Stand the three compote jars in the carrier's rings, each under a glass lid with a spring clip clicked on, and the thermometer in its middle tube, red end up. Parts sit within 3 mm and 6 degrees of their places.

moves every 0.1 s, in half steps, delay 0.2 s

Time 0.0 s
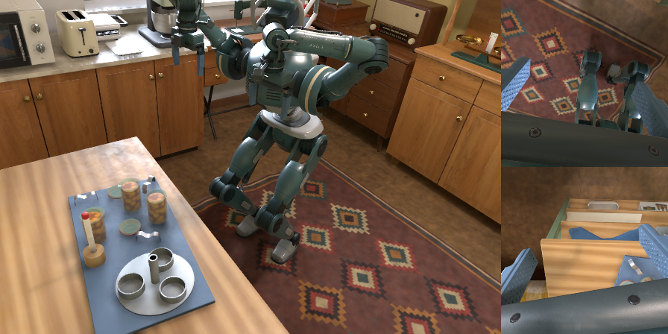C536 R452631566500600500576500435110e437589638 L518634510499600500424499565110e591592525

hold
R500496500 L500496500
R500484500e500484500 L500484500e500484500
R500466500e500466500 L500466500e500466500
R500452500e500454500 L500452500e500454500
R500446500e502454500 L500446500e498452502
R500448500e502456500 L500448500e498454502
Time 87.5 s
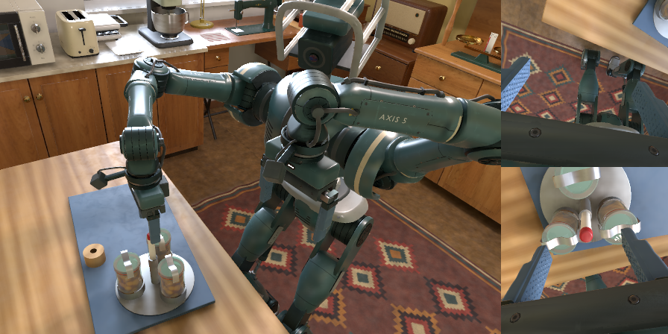C536 R453652402500600500451500587084e442599477 L523610370499600500431499572110e596569378

R445476472
R449490473
R464496480
R483498490
R494498497
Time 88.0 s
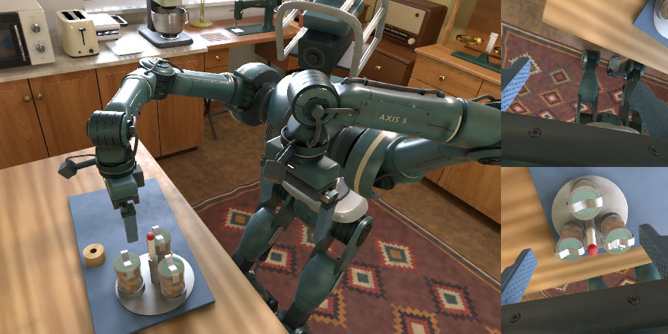C536 R442646396500600500451500587110e446599471 L522610370499600500431499572110e596569378

hold
hold
hold
hold
hold
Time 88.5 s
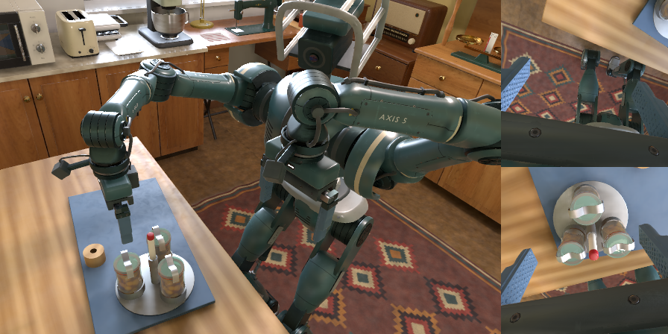C536 R441646396500600500451500587110e446599470 L523610370499600500431499572110e596569378

hold
hold
hold
hold
hold
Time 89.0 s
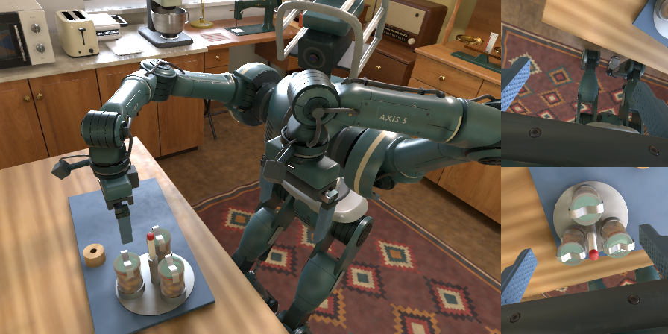C536 R441646396500600500451500587110e446599470 L523610370499600500431499572110e596569378

done
